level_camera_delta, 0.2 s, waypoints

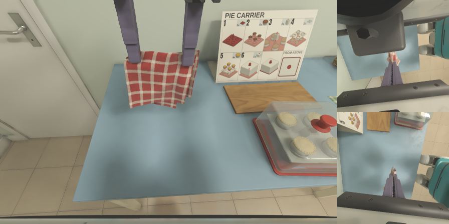R 43 177 290, 0 100 0, 2 0 -100, 3. L -73 168 289, 0 100 0, 3 0 -100, 2. Base. Head 0 52. Camera 1297, 0 79 61, 100 0 0

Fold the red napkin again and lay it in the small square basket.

R501500500500500500502 L500500500500500500498 B497500474 E499500
